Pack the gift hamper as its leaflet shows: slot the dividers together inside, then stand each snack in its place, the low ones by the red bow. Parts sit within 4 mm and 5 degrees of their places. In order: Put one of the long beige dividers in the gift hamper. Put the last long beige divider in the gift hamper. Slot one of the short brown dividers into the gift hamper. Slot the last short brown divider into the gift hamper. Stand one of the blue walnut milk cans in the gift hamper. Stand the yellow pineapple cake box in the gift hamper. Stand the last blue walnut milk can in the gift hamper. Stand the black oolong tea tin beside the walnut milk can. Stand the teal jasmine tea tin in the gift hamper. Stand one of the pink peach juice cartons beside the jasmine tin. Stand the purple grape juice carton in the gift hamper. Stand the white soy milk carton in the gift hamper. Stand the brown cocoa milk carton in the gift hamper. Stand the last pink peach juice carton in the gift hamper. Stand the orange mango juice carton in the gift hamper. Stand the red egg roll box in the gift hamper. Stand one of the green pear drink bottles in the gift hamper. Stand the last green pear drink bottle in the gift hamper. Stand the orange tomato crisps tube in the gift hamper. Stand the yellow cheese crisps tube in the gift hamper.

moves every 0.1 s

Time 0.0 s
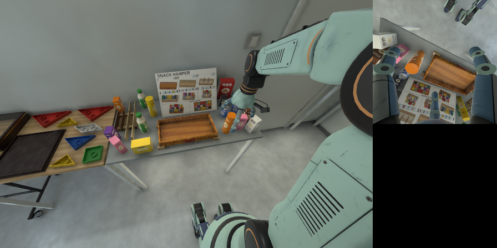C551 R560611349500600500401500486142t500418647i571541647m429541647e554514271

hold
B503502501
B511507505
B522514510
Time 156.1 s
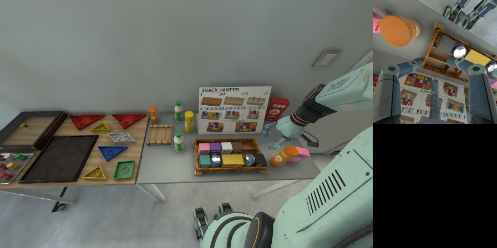C551 R605627327492600500401492507057t500463647i532518647m468518646e565515272

R553492496500505497500
R553496496500506496500
R553501495499506496500
R552504495500506497500
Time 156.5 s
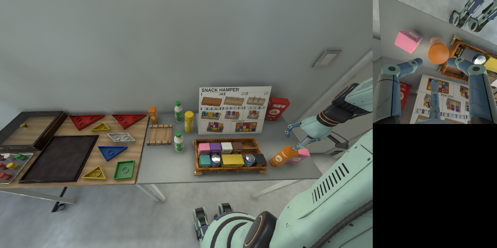C551 R629626325496600500401496516057t500463647i532518647m468518646e575518275

R551507496500506497500
R546517496500505497500
R537527497500504497500
R523527498
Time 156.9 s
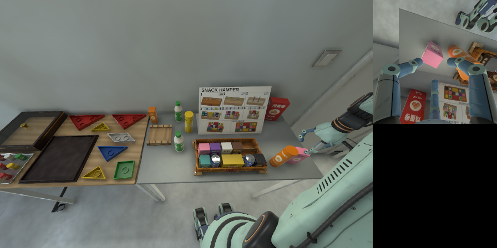C551 R647634324499600501403499522057t500463647i532518647m468518646e587524281

R510521499500501498500
R503512500
hold
R500501500
hold
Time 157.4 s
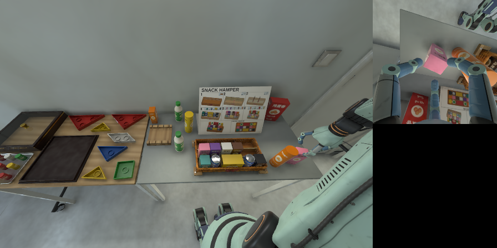C551 R649638324500600501403500523057t500463647i532518647m468518646e591527283

hold
hold
R500509500
R500517500
R500519501
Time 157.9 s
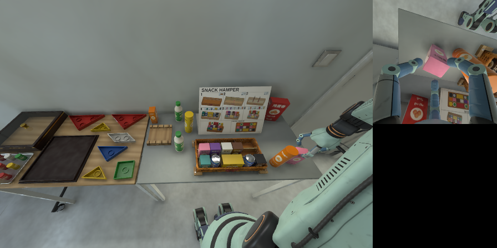C551 R649642323500600501403500523057t500463647i532518647m468518646e592528284

R500517501
R500510500
hold
hold
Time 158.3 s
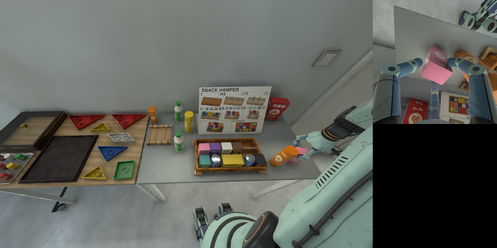C551 R649647324500600501403500523057t500463647i532518647m468518646e594530285

Rt500505500i495498500m504498500
hold
Rt500505500i495498500m504498500
Rt500505500i495497500m504498500
